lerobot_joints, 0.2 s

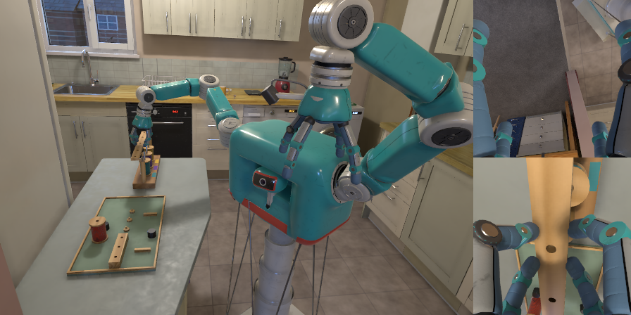R joints 71 130 -77 108 109 -75 -108, 278 -627 211, 14 -9 -99, -22 97 -12, 38, tips 0 -25 121, 26 0 122, 0 27 123, -26 0 122. L joints 154 71 -118 75 -44 115 -60, 374 339 504, 0 0 -100, 0 -100 0, 126, tips 0 73 123, 73 0 123, 0 -73 123, -73 0 123. Torso joints 427. Base. Camera 783 601 703, -61 -69 -39, -76 64 5
{"right_j1.pos": 71.3, "right_j2.pos": 129.8, "right_j3.pos": -76.8, "right_j4.pos": 107.9, "right_j5.pos": 108.7, "right_j6.pos": -74.9, "right_j7.pos": -108.0, "right_grip.pos": 30, "right_thumb_x.pos": 0.0, "right_thumb_y.pos": -24.6, "right_thumb_z.pos": 121.2, "right_index_x.pos": 26.4, "right_index_y.pos": 0.0, "right_index_z.pos": 122.5, "right_middle_x.pos": 0.0, "right_middle_y.pos": 27.1, "right_middle_z.pos": 122.8, "right_ring_x.pos": -26.0, "right_ring_y.pos": 0.0, "right_ring_z.pos": 122.4, "left_j1.pos": 153.9, "left_j2.pos": 71.3, "left_j3.pos": -117.5, "left_j4.pos": 75.3, "left_j5.pos": -44.3, "left_j6.pos": 115.4, "left_j7.pos": -60.2, "left_grip.pos": 100, "left_thumb_x.pos": 0.0, "left_thumb_y.pos": 72.7, "left_thumb_z.pos": 123.1, "left_index_x.pos": 72.8, "left_index_y.pos": 0.0, "left_index_z.pos": 123.1, "left_middle_x.pos": 0.0, "left_middle_y.pos": -72.8, "left_middle_z.pos": 123.1, "left_ring_x.pos": -72.8, "left_ring_y.pos": 0.0, "left_ring_z.pos": 123.1, "t1.pos": 426.7, "forward.pos": 0.0, "left.pos": 0.0, "turn_left.pos": 0.0}

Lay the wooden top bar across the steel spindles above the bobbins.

{"right_j1.pos": 70.3, "right_j2.pos": 131.2, "right_j3.pos": -81.1, "right_j4.pos": 100.5, "right_j5.pos": 110.6, "right_j6.pos": -73.1, "right_j7.pos": -118.2, "right_grip.pos": 19, "right_thumb_x.pos": 0.0, "right_thumb_y.pos": -8.8, "right_thumb_z.pos": 113.5, "right_index_x.pos": -0.4, "right_index_y.pos": 0.0, "right_index_z.pos": 107.6, "right_middle_x.pos": 0.0, "right_middle_y.pos": -0.8, "right_middle_z.pos": 107.9, "right_ring_x.pos": 0.9, "right_ring_y.pos": 0.0, "right_ring_z.pos": 107.7, "left_j1.pos": 153.9, "left_j2.pos": 71.3, "left_j3.pos": -117.5, "left_j4.pos": 75.3, "left_j5.pos": -44.3, "left_j6.pos": 115.4, "left_j7.pos": -60.2, "left_grip.pos": 100, "left_thumb_x.pos": 0.0, "left_thumb_y.pos": 72.7, "left_thumb_z.pos": 123.1, "left_index_x.pos": 72.8, "left_index_y.pos": 0.0, "left_index_z.pos": 123.1, "left_middle_x.pos": 0.0, "left_middle_y.pos": -72.8, "left_middle_z.pos": 123.1, "left_ring_x.pos": -72.8, "left_ring_y.pos": 0.0, "left_ring_z.pos": 123.1, "t1.pos": 426.7, "forward.pos": 0.0, "left.pos": 0.0, "turn_left.pos": 0.0}
